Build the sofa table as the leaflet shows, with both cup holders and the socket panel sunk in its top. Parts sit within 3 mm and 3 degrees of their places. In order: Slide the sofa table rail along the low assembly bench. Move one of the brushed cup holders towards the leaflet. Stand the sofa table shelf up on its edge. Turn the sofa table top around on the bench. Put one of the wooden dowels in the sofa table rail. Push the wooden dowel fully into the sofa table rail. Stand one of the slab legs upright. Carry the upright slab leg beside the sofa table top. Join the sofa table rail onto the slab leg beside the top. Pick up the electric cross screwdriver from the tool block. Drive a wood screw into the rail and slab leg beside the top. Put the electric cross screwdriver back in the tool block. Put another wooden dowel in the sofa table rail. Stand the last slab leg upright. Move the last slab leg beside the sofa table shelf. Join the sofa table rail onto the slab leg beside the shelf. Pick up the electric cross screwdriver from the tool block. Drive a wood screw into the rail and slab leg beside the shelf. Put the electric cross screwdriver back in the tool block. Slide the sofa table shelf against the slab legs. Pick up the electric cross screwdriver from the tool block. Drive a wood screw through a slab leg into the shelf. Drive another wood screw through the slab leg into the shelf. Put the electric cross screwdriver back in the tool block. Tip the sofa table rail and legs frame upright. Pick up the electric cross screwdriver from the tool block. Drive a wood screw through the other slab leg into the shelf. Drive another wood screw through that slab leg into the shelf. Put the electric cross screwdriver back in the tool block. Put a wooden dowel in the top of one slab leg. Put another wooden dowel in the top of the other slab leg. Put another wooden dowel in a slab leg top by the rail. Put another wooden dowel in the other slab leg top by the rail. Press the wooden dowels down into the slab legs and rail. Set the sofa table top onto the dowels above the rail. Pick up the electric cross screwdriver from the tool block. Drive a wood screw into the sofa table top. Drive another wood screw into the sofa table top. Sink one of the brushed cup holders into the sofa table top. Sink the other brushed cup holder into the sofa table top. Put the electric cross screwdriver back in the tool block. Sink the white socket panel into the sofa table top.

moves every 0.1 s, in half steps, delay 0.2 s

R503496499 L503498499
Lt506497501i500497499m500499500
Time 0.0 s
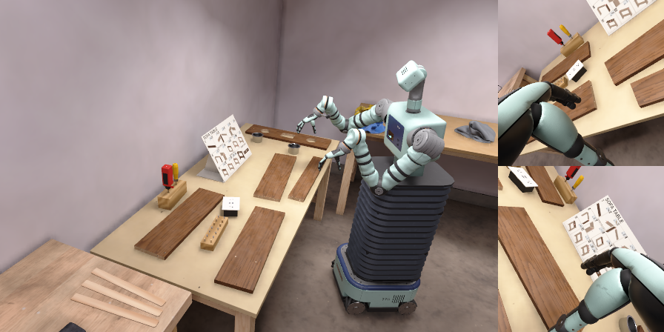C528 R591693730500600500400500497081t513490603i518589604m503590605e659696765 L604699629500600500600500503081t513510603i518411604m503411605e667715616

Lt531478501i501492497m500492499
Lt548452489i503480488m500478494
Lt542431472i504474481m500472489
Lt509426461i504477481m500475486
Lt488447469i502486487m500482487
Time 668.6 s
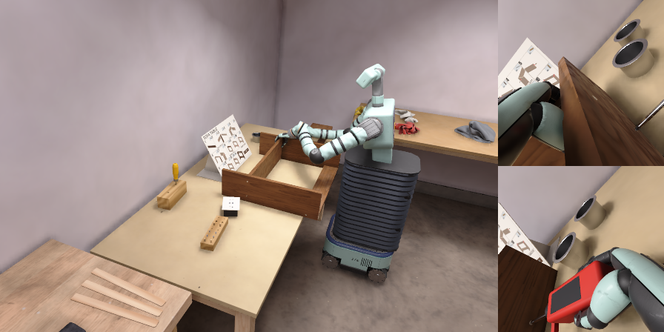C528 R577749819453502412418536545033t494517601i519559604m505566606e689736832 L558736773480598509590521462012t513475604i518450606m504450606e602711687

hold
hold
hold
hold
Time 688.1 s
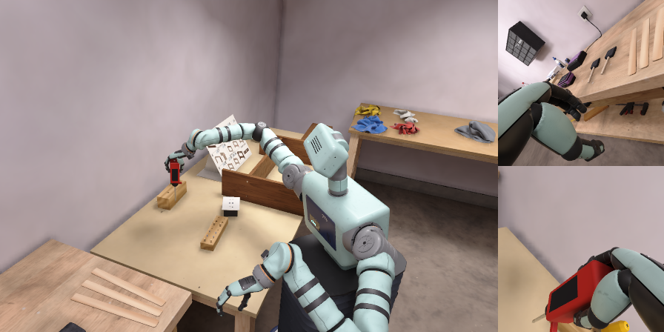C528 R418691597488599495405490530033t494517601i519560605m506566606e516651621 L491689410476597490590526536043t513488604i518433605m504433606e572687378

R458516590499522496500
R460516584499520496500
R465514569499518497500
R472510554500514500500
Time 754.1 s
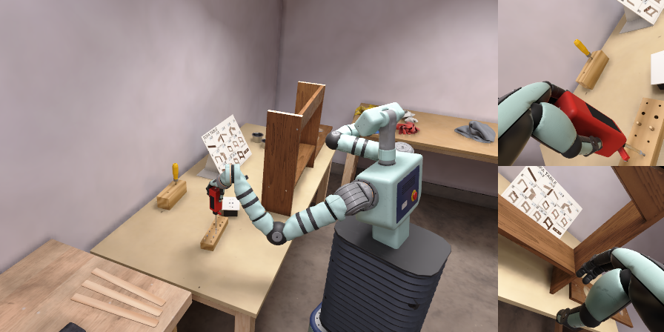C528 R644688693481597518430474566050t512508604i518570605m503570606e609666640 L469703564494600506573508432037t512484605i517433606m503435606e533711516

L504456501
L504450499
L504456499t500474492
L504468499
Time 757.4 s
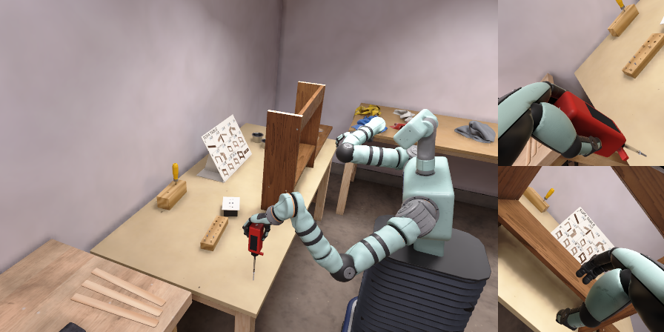C528 R629688668476597510411474538050t512508604i518570605m503570606e615666607 L510690487493600503592508462037t512484605i517433606m503435606e582702463

R504498501500504500500t500503500i500499500m501499499 L505494504502500501500
R503496503498508499500t501509500i500495500m501497499 L506496506503500499500
R503496503496514501500t500504500i500498500m500499500 L507498511505500497500
R503496505496522501500t500499500 L510498516509500497500t502474492m501514496
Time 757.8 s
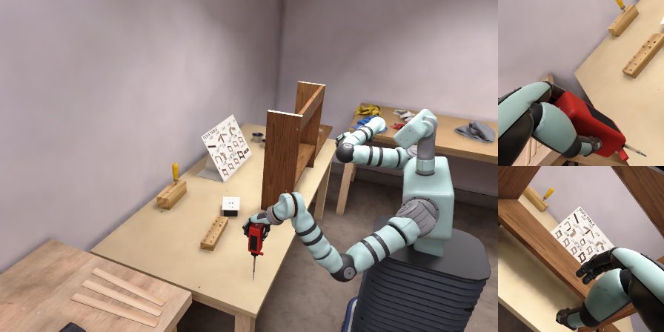C528 R629688668477597510411474539049t512508604i518570605m503570605e615667607 L510690487492600504592508462037t512484605i517433606m503435606e582702463

R502496507494528500500 L510500520512500495500
R502494507492532499500 L512502523512500495500
R504494508492534499500 L512502523514500494500
R503496509494536500500e511564493 L512502523514500494500
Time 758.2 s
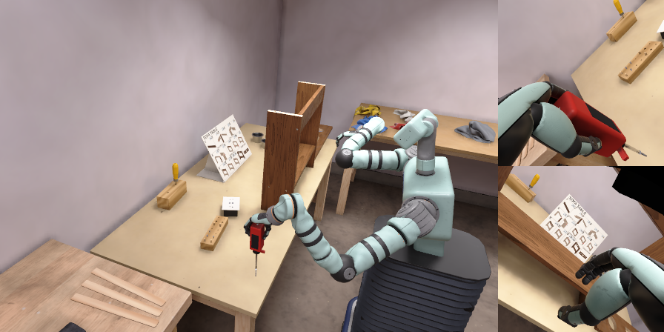C528 R629688669479597510419477553045t513511604i518568605m503569605e615674605 L511692490495599510592508462037t512484605i517433606m503435606e582703464

R502494507496536501500e515578499 L513502525514500494500
R500494506499534502500e520580502 L513502525514500494500
R500494506501534503500e523578505 L511504525514500494500
R501492504501536503500e529576509 L513504525514500494500
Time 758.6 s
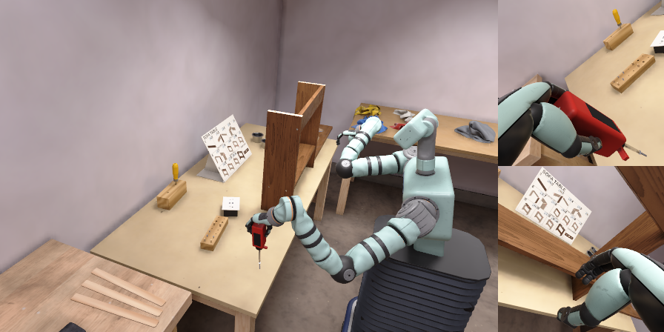C528 R629687671482598510436480575046t513510604i518568605m503569605e617687604 L513693496500598521593508463037t512484605i517433606m503435606e583705465

R499492504503536503500e532572512 L513504525516500495500
R497494503505534504500e535568516 L513502525516500495500
R497494503507534504500e534562517 L513504525514500494500
R497492503511534506500e536556518 L511504525514500494500
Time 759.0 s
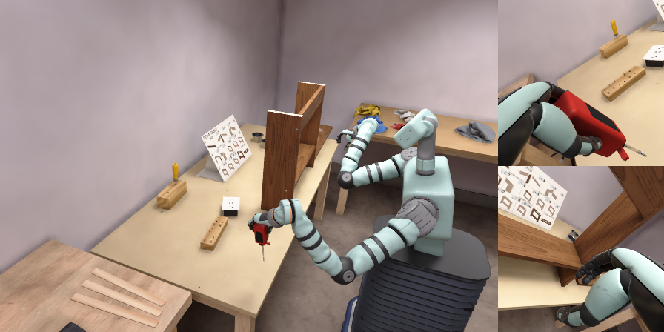C528 R628685672484597517460478589046t513510604i518568605m503569605e623702606 L515696501504595532593508464037t512484605i517433606m503435606e584709467

R494492500513532506500e539554521 L513504525514500494500
R492490499515530507500e541550528 L513504525517500493500
R492492498517530506500e539544527 L512504527517500493500
R490492497519530506500e536536518 L512506527516500495500
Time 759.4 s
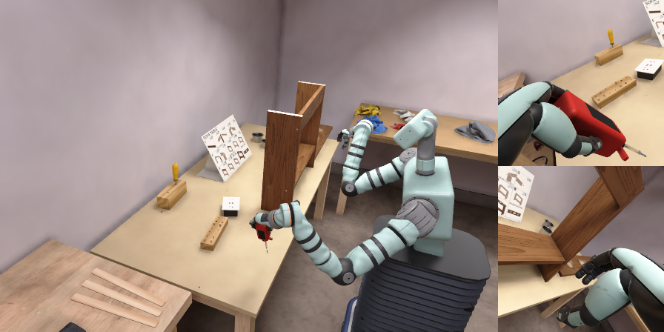C528 R627684672487596526482472594046t513510604i518568605m503569605e630715610 L517697507508591542593508465037t512484605i517433606m503435606e585712470

R489492496521526507500e532530512 L512506527516500495500
R487492494523524507500e530528510 L513506525515500492500
R485492493525522508500 L512506527517500493500
R482492492527520507500 L512504527516500495500
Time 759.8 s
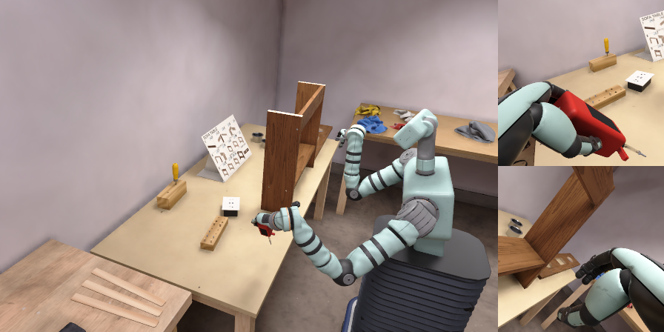C528 R624682672491589545508456589046t513510604i518568605m503569605e638723614 L520700514513583554594507466037t512484605i517433606m503435606e587717473

R480494489529518507500 L514506528516500495500
R478496489531514508500 L514506528517500493500e512520529
R477498486532510506500 L514506528517500493500
R477498486530508505500 L512506527514500494500
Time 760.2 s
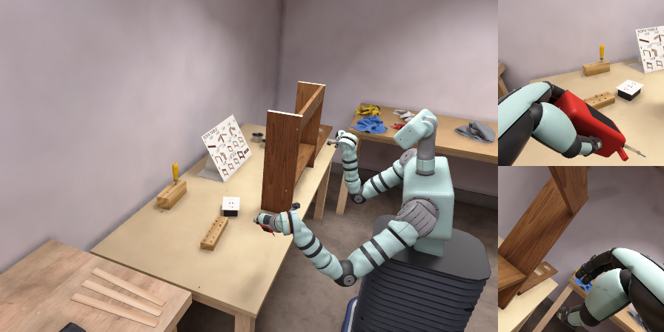C528 R619681670496577563525439576046t513510604i518568605m503569605e645728617 L522702520517575564594507467037t512484605i517433606m503435606e590721476

R488498492520504504500 L508502515509500497500
L505496504
hold
hold
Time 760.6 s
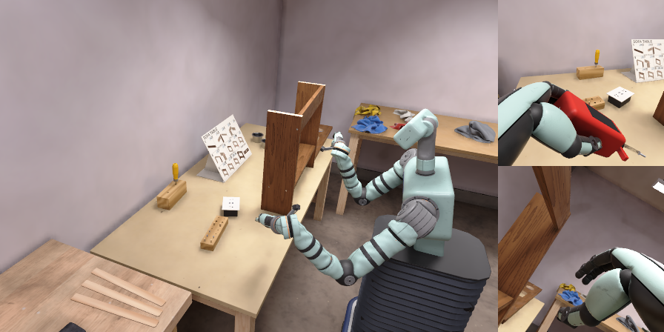C528 R614680668498562579532426559046t513510604i518568605m503569605e650732619 L524704525520567571595506468037t512484605i517433606m503435606e592725481

R489500490514498502500 L506500513508500496500
R475502481530498504500 L511506525514500494500
R469506479534498505500e530512524 L512506529516500495500
R469508479534494505500 L514506530517500493500
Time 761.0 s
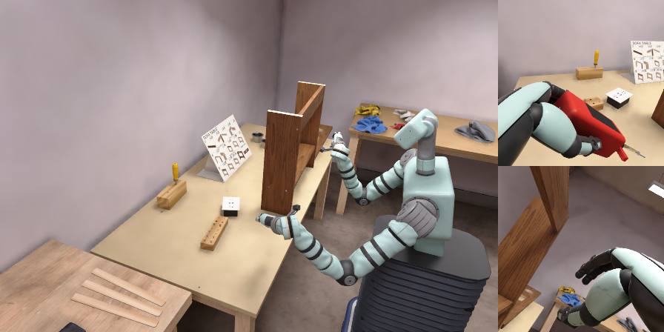C528 R613680667496558581532423556046t513510604i518568605m503569605e651733619 L525704527521565573595506468037t512484605i517433606m503435606e593725482

R468510477533490502500 L514508528517500493500
R469514473533486502500 L513506525516500495500
R467518471531482502500 L513506525516500495500e515514532
R467520471530478499500 L512506527517500493500
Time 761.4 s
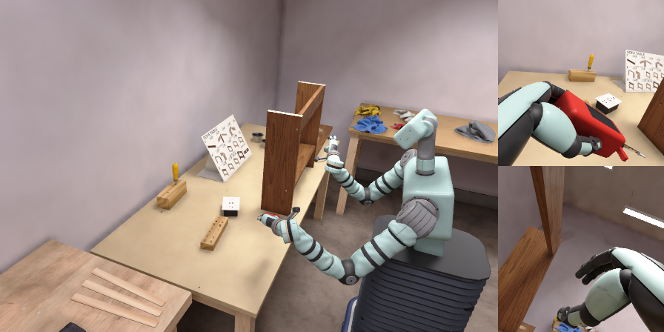C528 R605682662492534594532412535046t513510604i518568605m503569605e658735624 L527707533524554581595505469037t512484605i517433606m503435606e597730486

R467522471528476498500 L512506527515500492500t503474492
R469524471524476497500 L513506525514500494500
R471528467522472497500 L513506525516500495500e518512514
R473532466520470496500 L511506525514500494500e516510503
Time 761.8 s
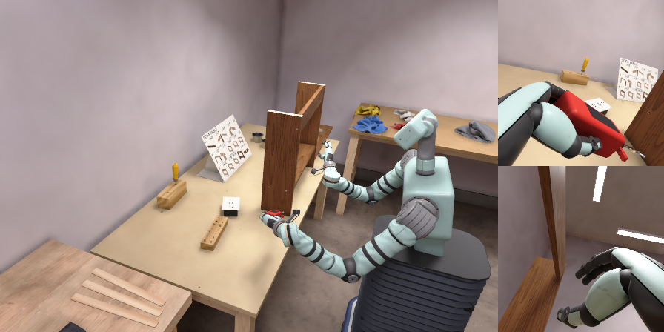C528 R596686655476512596528406518046t513510604i518568605m503569605e665737629 L529709539526543587595504469037t512484605i517433606m503435606e601733492

R475532467516470495500 L511506525514500494500e515510501
R475536467515468492500 L512506523514500494500e515510505
R476538465513466492500 L512506523514500494500e516508509
R479536466511466491500 L512506523514500494500e516508509
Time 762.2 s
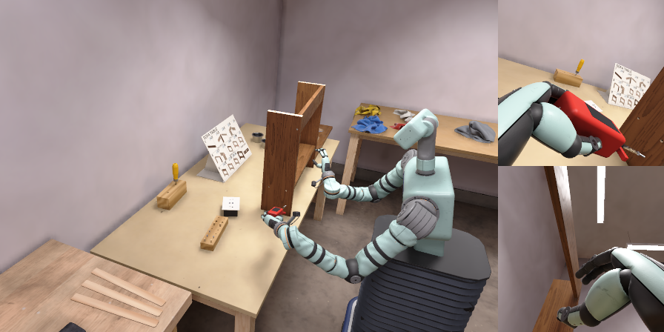C528 R589693647456498590522403509046t513510604i518568605m503569605e670737633 L531711545528531591595503470037t512484605i517433606m503435606e605736494

R484538465509468490500 L512506523514500496500e515508507
R486542464506466487500 L510506522512500495500e513508506
R489542463504466487500 L510506520513500494500e512506508
R493542462502466486500 L510504520512500495500e512506508
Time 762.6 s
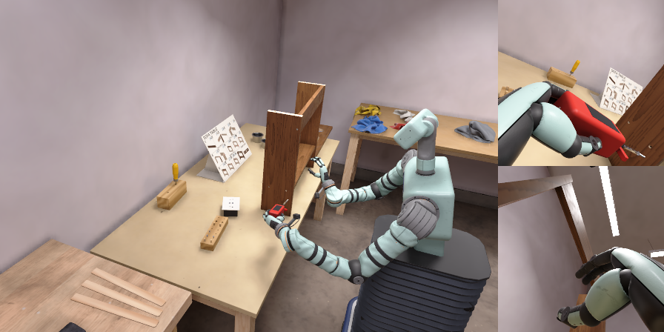C528 R583702639435494576513401504046t513510604i518568605m503569605e676735639 L533713551529520594595502470037t512484605i517433606m503435606e609738495

R495544463501466485500 L510504520512500495500e512506508
R494544467499468485500 L508506521512500495500e511506506
R490542472500470487500 L501514521511500497500e506502502
R487538477499474489500 L494522519509500497500e499498497
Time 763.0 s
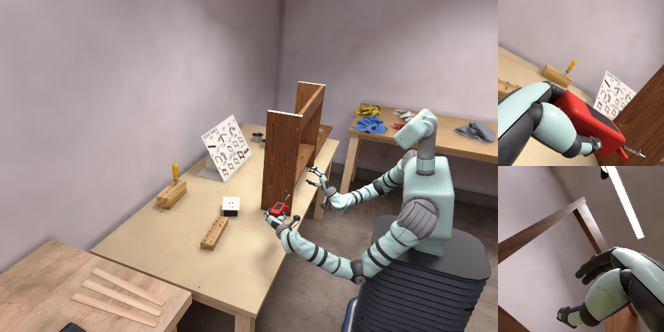C528 R580712631419500559503400504046t513510604i518568605m503569605e680733644 L535715555529512595595501470037t512484605i517433606m503435606e612740497

R487530483499482491500 L488524517508500496500e492496493
R487520489500488494500 L487522515e488494492
R489512496 L486520510503500499500e485494493
R494506500500498500500 L488514505e487494496
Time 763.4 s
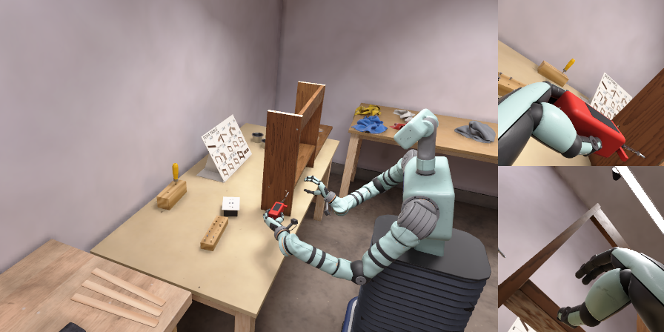C528 R577723624409509540492400504046t513510604i518568605m503569605e681731647 L534720560530502595595500470037t512484605i517433606m503435606e612740496

R497500501500498500500 L495506503e492496498
hold
L503494499500498500500
hold
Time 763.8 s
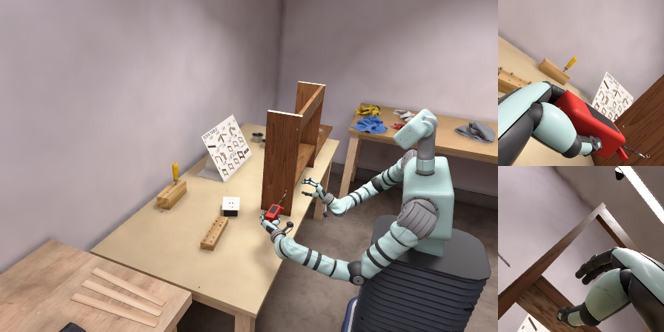C528 R575725624407510536491400504046t513510604i518568605m503569605e679730647 L531724562530501595595500470037t512484605i517433606m503435606e610739495

hold
hold
hold
R503496499 L501496498
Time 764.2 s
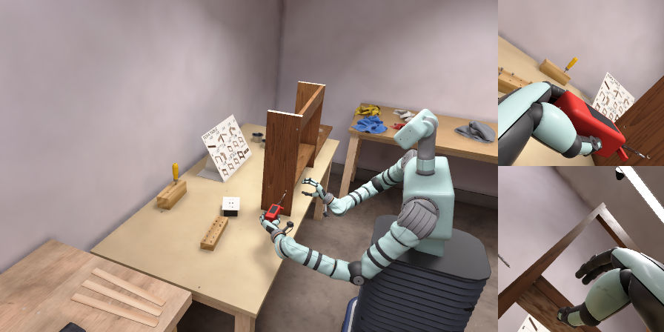C528 R575725624407510536491401504046t513510604i518568605m503569605e679730647 L531724562529501596596500471037t512484605i517433606m503435606e610739494

R501496496 L501496496
hold
R503496499
hold
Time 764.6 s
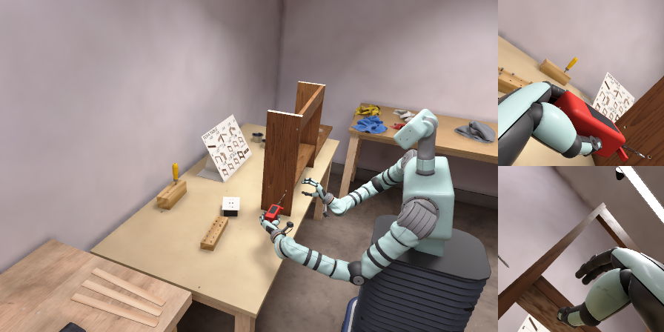C528 R575725624407510536491401504046t513510604i518568605m503569605e679730647 L531724562529502596596500471037t512484605i517433606m503435606e610739494

hold
R494496500
R485496501
R472498502
R464498501
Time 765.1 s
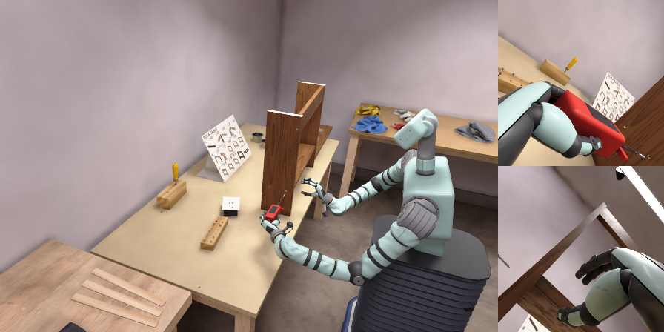C528 R573725624407510536491400504046t513510604i518568605m503569605e679730647 L531724562529502596596500471037t512484605i517433606m503435606e610739494

R461498502e461492491
R461498504
R462496507
R464496507
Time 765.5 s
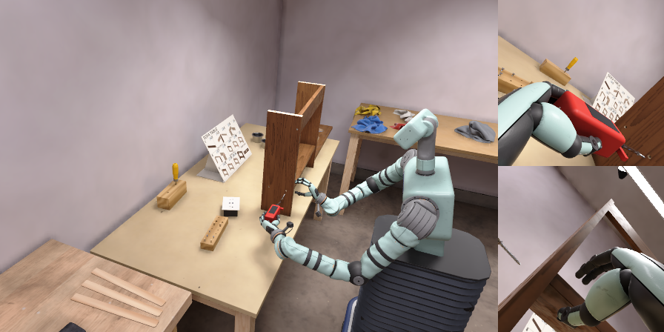C528 R565725624407510536491400504046t513510604i518568605m503569605e672730645 L531724562529502596596500471037t512484605i517433606m503435606e610739494

R466496508
R468496507
R476496503
R481496500
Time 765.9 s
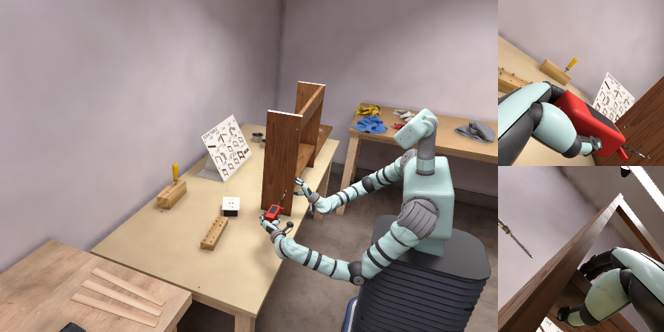C528 R556725626407510536491400504046t513510604i518568605m503569605e665728642 L531724562529502596596500471037t512484605i517433606m503435606e610739494

R488496498 Lt504474492m501513497
R496496499
R501496498
hold
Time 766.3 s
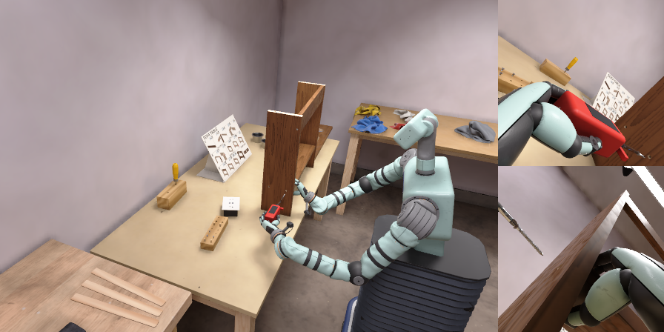C528 R552725626407510536491400504046t513510604i518568605m503569605e661728641 L531724562529502596596500471037t513484605i517433606m503435606e610739494

hold
Rt500503500i500497500m500497500
Rt500505500i500495500m500495500
Rt500505500i500495500m500495500
Rt500504500i500495500m500495500
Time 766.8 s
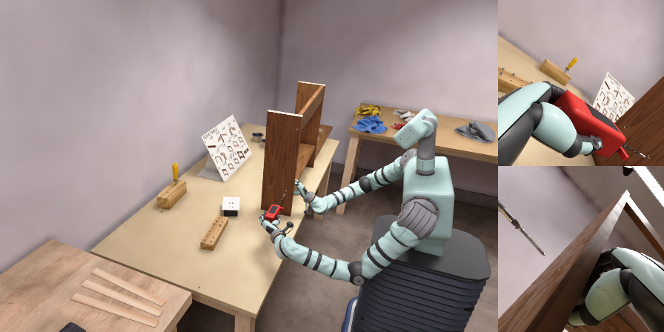C528 R552725626407510536491401504043t513511604i518567605m503568605e660727641 L531724562529502596596500471037t513484605i517433606m503435606e610739494

Rt500504500i500495500m500495500
Rt500504500i500495500m500495500
Rt500504500i500495500m500495500
Rt500504500i500495500m500495500
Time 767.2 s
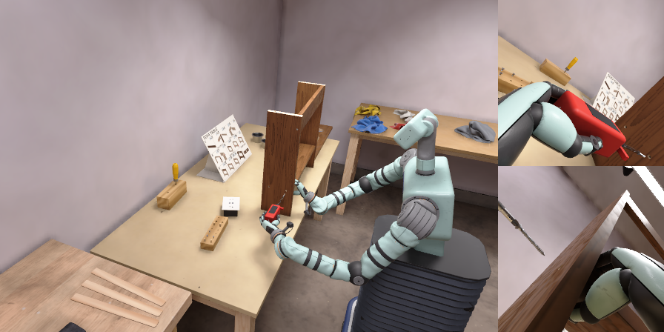C528 R552725626407510536491401504031t513517604i518560605m503561605e660727641 L531724562529502596596500471037t513484605i517433606m503435606e610739494

Rt500504500i500495500m500495500
Rt500504500i500495500m500495500
Rt500504500i500495500m500495500
Rt500504500i500495500m500494500
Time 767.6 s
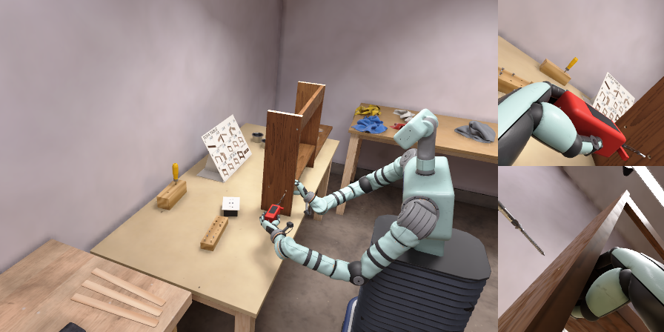C528 R552725626407510536491401504021t513521604i518554605m503555605e660727641 L531724562529502596596500471037t513484605i517433606m503435606e610739494

Rt500499500m500494500 Lt502474492
Rt500510498i500494498m500497499
Rt503529488i499483492m501492495
Rt506544475i498473485m501487492
Rt507546471i498471482m501484491
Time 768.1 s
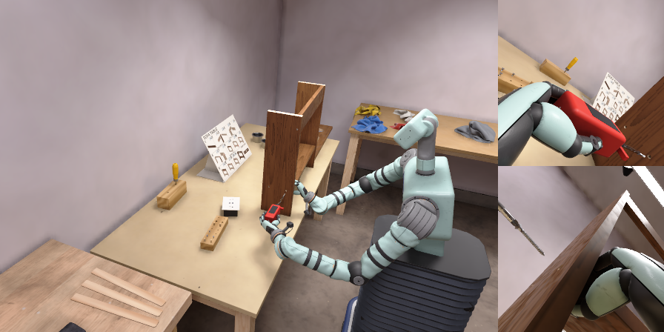C528 R552725626407510536491400504016t513521605i518550606m503550606e660727641 L531724562529502596596500471037t513484605i517433606m503435606e610739494

Rt507545470i497469481m501483491
hold
hold
hold
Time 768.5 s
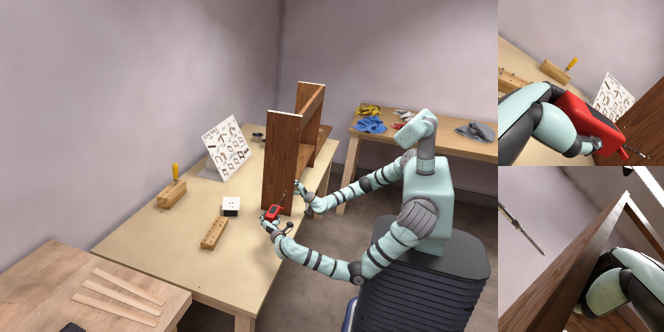C528 R552725626407510536491400504012t512524604i518549605m501550605e660728640 L531724562529501596596500471037t513484605i517433606m503435606e610739494

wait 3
R502494501
R502492501
R504492501
hold
hold
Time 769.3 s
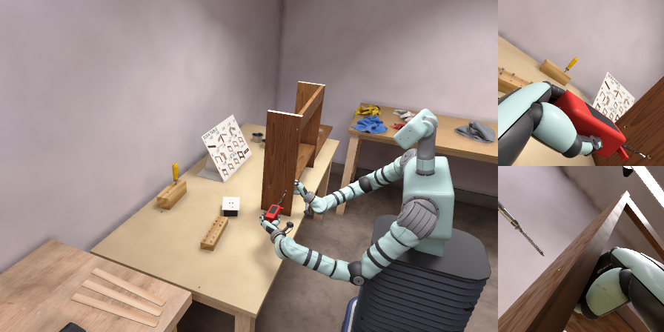C528 R552725626407510536491400503012t512524604i518549605m500550605e660727641 L531724562529502596596500471037t513484605i517433606m503435606e610739494

hold
R502494501t507545470m505483490 Lt501474492
hold
hold
R504494499
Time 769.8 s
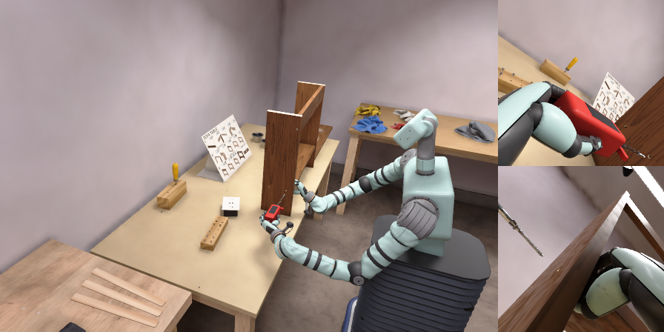C528 R552725626407510536491400503012t513524604i518549605m501549605e660727641 L531724562529502596596500471037t512484605i517433606m503435606e610739494

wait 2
L503494503
L506494506502500501500e496498494
L509494511e498500493
R503494499 L510494514e499500497
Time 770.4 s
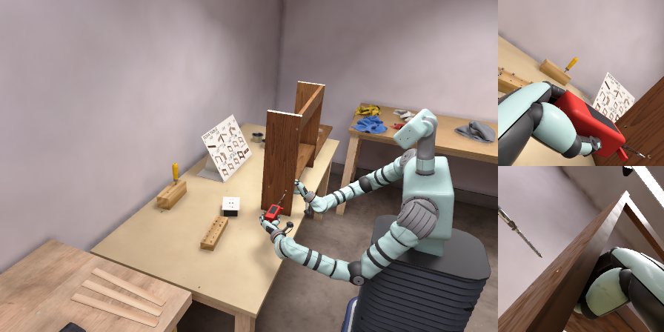C528 R552725626407510536491400504012t513524604i518549605m501549605e661727641 L531724562529502596596500471037t512484605i517433606m503435606e610739494

L511494512503498499500e499500497
L508494507e497498495
hold
hold
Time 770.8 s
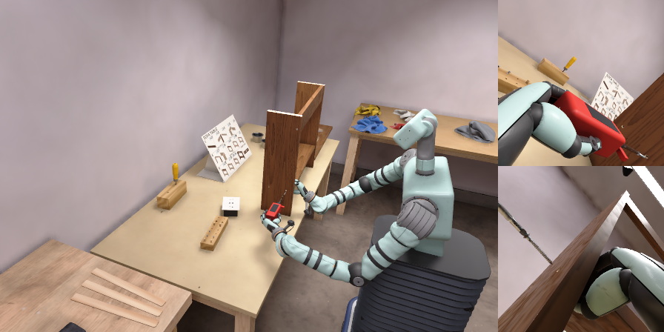C528 R552724626407510536491400504012t513524604i518549605m501549605e660727641 L532724565528500596596500472037t512484605i517433606m503435606e610739493

hold
L504494501
L503494503
L503494503
L505496504t504474492
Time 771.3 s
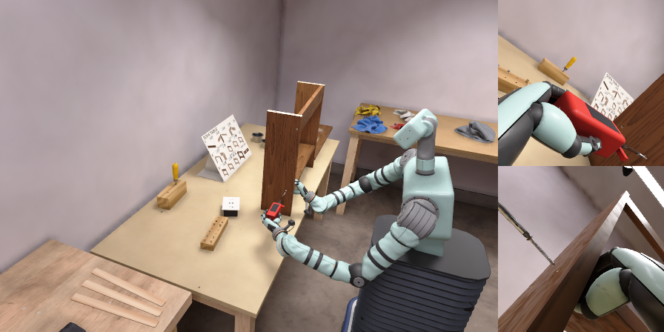C528 R552724626407510536491400504012t513524604i518549605m501549605e660727641 L532723565528500596596500472037t512484605i517433606m503435606e611739492

L505496504
L504494506e491496495
L504494506e491496489
L505496504e492496491
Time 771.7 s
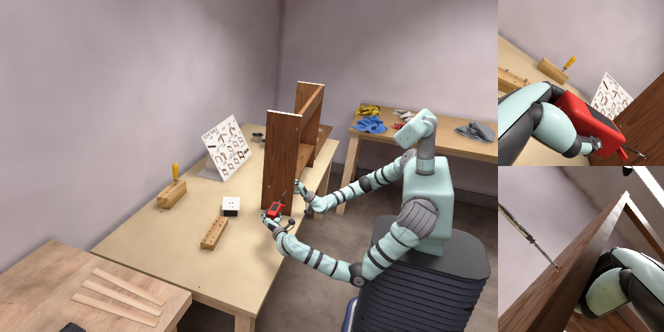C528 R552724626407510536491400504012t513524604i518549605m501549605e660727641 L533724566528500596596500472037t512484605i517433606m503435606e611739493

L505494504
L505494504
L505494504
hold
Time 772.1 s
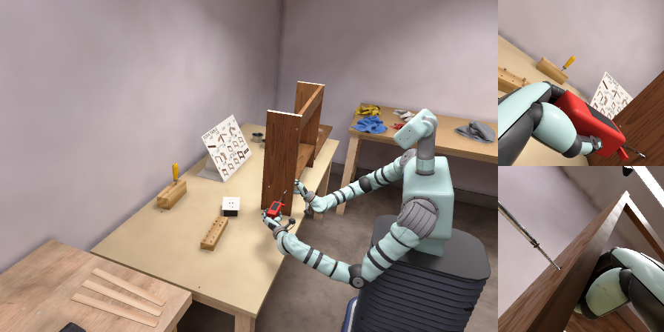C528 R552724626407510536491400504012t513524604i518549605m501549605e660727641 L533724568528500596596500472037t513484605i517433606m503435606e610739490

L504494501
hold
hold
hold
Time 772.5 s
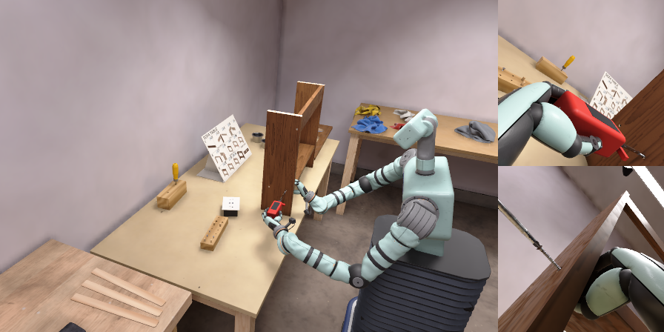C528 R552724626407510536491400504012t513524604i518549605m501549605e660727641 L533723569528500596596500472037t513484605i517433606m503435606e610739491

L504496501
L504496506
L506496508
L508494509
L508494509
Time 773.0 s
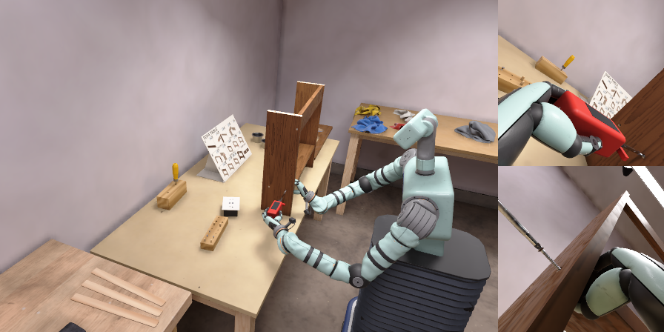C528 R552724626407510536491400504012t513524604i518549605m501549605e660727641 L534724569528500596596500472037t513484605i517433606m503435606e610739491

L506496508
L505496504
hold
hold
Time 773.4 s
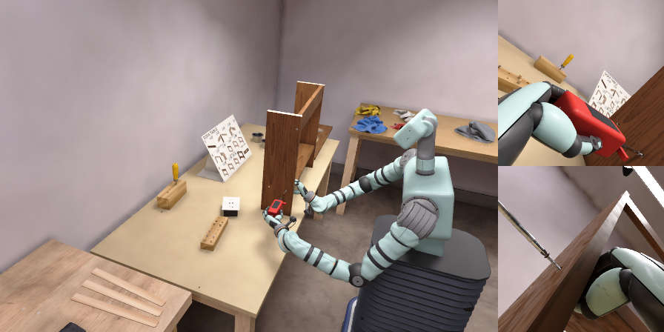C528 R552724626407510536491400504012t513524604i518549605m501549605e660727641 L534724571528500596596500472037t513484605i517433606m503435606e610739492

L504494501
L504494506
R503494497 L506494506
R501494496 L506496508e492496498
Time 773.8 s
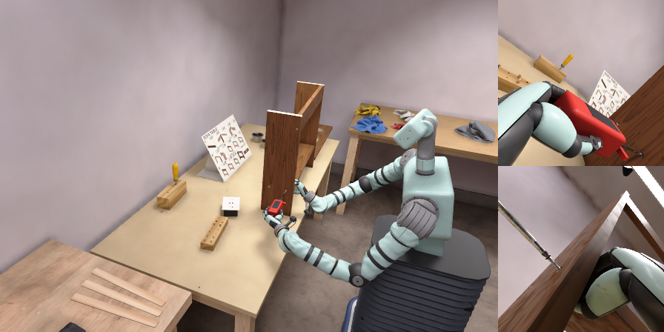C528 R552724626407510536491400504012t513524604i518549605m501549605e660727641 L535724572528500596596500472037t513484605i517433606m503435606e610739492

L507496511e491496495
R502494494 L508494513e492496498
L510494514
L512494516
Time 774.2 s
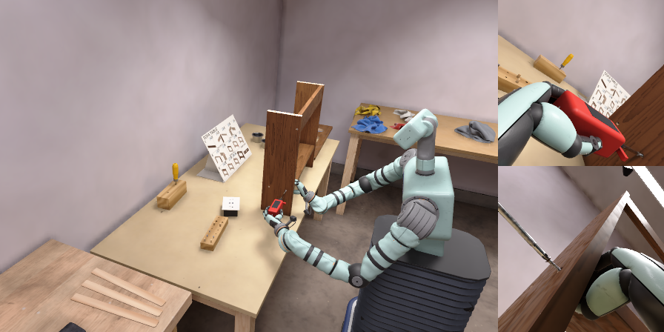C528 R552724626407510537491400504012t512524604i518549605m501549605e660727641 L535724572528500596596500472037t513484605i517433606m503435606e610739491

Lt500474492i501504500m500512498
R502494492 L510494516t501474492i500508499m501511497
hold
hold
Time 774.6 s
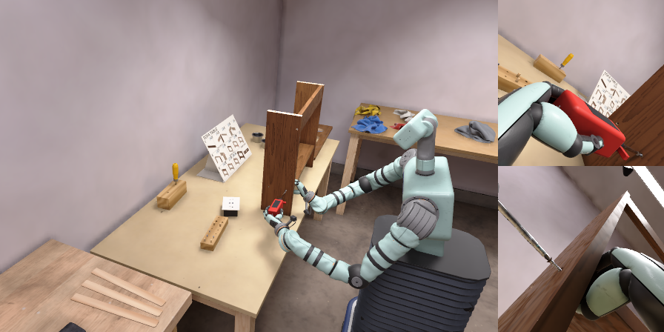C528 R552724626408510537491400504012t512524604i518548605m501549605e660727641 L535724573528500596596500472037t515484605i517432606m503436605e609738490

hold
L510496516
hold
hold
